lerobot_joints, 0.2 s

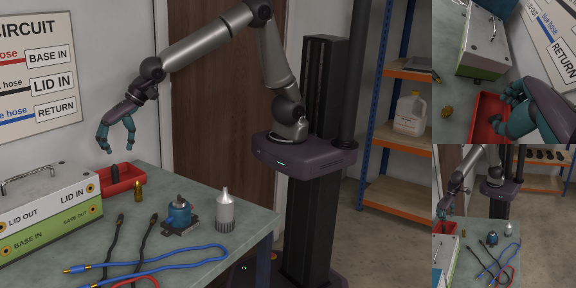R joints 4 24 -5 91 -1 28 5, 633 -68 131, 0 0 -100, 98 -20 0, 41, tips 15 19 125, 21 74 125, 4 75 125, -13 74 121, -27 77 109. Torso joints 614. Base. Camera 1002 992 582, -51 -78 -37, -84 55 0
{"j1.pos": 3.8, "j2.pos": 24.5, "j3.pos": -4.9, "j4.pos": 90.8, "j5.pos": -1.2, "j6.pos": 27.8, "j7.pos": 5.0, "grip.pos": 42, "thumb_x.pos": 14.9, "thumb_y.pos": 18.8, "thumb_z.pos": 124.5, "index_x.pos": 21.1, "index_y.pos": 74.1, "index_z.pos": 125.3, "middle_x.pos": 3.7, "middle_y.pos": 74.5, "middle_z.pos": 125.2, "ring_x.pos": -12.6, "ring_y.pos": 74.4, "ring_z.pos": 121.2, "little_x.pos": -27.3, "little_y.pos": 77.1, "little_z.pos": 109.4, "t1.pos": 614.2, "forward.pos": 0.0, "left.pos": 0.0, "turn_left.pos": 0.0}

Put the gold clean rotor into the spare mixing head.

{"j1.pos": -2.1, "j2.pos": 22.6, "j3.pos": -4.3, "j4.pos": 93.8, "j5.pos": -3.4, "j6.pos": 26.8, "j7.pos": 7.7, "grip.pos": 42, "thumb_x.pos": 14.5, "thumb_y.pos": 18.2, "thumb_z.pos": 124.4, "index_x.pos": 21.1, "index_y.pos": 74.2, "index_z.pos": 125.2, "middle_x.pos": 3.6, "middle_y.pos": 75.1, "middle_z.pos": 125.7, "ring_x.pos": -12.6, "ring_y.pos": 74.5, "ring_z.pos": 121.2, "little_x.pos": -27.2, "little_y.pos": 77.2, "little_z.pos": 109.4, "t1.pos": 614.2, "forward.pos": -0.1, "left.pos": -0.1, "turn_left.pos": 0.0}
